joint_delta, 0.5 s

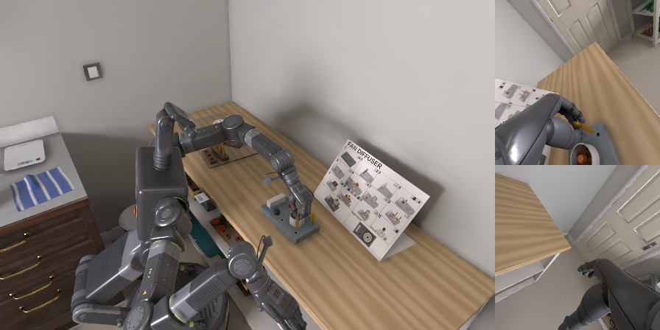R joints 119 111 -72 114 -109 97 -140, 300 -605 181, 0 0 -100, 70 -72 0, 96, tips 15 -12 123, 21 106 124, 4 106 125, -13 107 122, -28 104 102. L joints 116 -6 -93 68 97 -55 16, 519 -217 131, -1 1 -100, -49 87 1, 3, tips 15 -38 124, 24 -58 125, 7 -53 125, -10 -43 56, -22 -41 51. Torso joints 163. Base. Camera 90 -1040 1033, 22 78 -59, 96 -28 -1

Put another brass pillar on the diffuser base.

R500500500500500499500500t500500500 L454496508504440509515497t503490497i498510496m500500500r500500500l501500500 B500500500
